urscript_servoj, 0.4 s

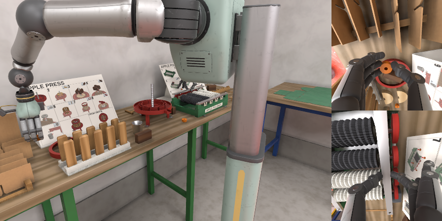R joints 89 93 -108 83 -71 3 101, 343 -663 113, 0 1 -100, 94 -34 0, 14, tips 0 -18 144, 23 88 141, 0 14 146, -23 77 145. L joints 94 26 -123 59 -64 18 -88, 655 287 114, 0 1 -100, 82 -57 -1, 19, tips 0 18 145, 23 -13 145, 0 -19 147, -23 -17 146. Torso joints 830. Base. Camera -154 772 499, 40 -85 -34, -90 -43 -1
servoj([1.5554, 1.6170, -1.8857, 1.4511, -1.2409, 0.0475, 1.7573]) # right
rq_move(226) # right
set_thumb([0.000, -0.018, 0.144]) # right
set_index([0.023, 0.088, 0.141]) # right
set_middle([0.000, 0.014, 0.146]) # right
set_ring([-0.023, 0.077, 0.145]) # right
servoj([1.6363, 0.4485, -2.1454, 1.0329, -1.1225, 0.3142, -1.5410]) # left
rq_move(216) # left
set_thumb([0.000, 0.018, 0.145]) # left
set_index([0.023, -0.013, 0.145]) # left
set_middle([0.000, -0.019, 0.147]) # left
set_ring([-0.023, -0.017, 0.146]) # left
set_torso([0.830])
set_base([0.000, 0.000, 0.0000])

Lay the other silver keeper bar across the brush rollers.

servoj([1.5449, 1.6113, -1.8936, 1.4454, -1.2224, 0.0516, 1.7583]) # right
rq_move(255) # right
set_thumb([0.000, -0.005, 0.138]) # right
set_index([0.023, 0.089, 0.140]) # right
set_middle([0.000, -0.007, 0.136]) # right
rq_move(247) # left
set_thumb([0.000, 0.009, 0.142]) # left
set_middle([0.000, -0.010, 0.144]) # left
set_ring([-0.023, -0.009, 0.143]) # left
set_base([0.000, 0.000, 0.0004])
